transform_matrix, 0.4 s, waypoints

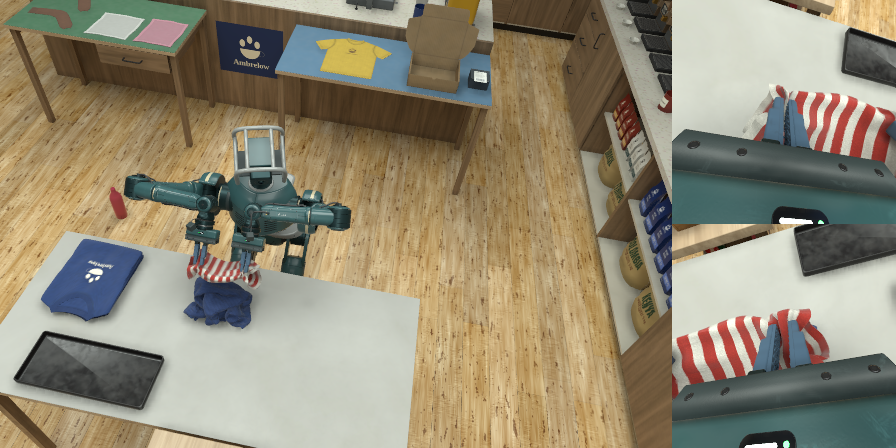R 429 -119 1096, 67 0 -74, -1 -100 0, 13. L 426 48 1099, 67 0 -74, 0 -100 1, 4. Base. Camera 1472 457 2618, -66 -6 -75, -18 98 7
right matrix: 0.739 -0.007 0.673 0.429 -0.007 -1.000 -0.002 -0.119 0.673 -0.004 -0.739 1.096; gripper: 0.013
left matrix: 0.741 0.004 0.671 0.426 0.009 -1.000 -0.005 0.048 0.671 0.010 -0.741 1.099; gripper: 0.004
base: 0.000 0.000 0.000

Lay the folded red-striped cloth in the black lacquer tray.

right matrix: 0.740 -0.006 0.673 0.429 -0.007 -1.000 -0.002 -0.119 0.673 -0.003 -0.740 1.096; gripper: 0.007
left matrix: 0.742 0.004 0.671 0.426 0.010 -1.000 -0.005 0.049 0.671 0.011 -0.742 1.098; gripper: 0.005
base: -0.001 -0.058 0.000
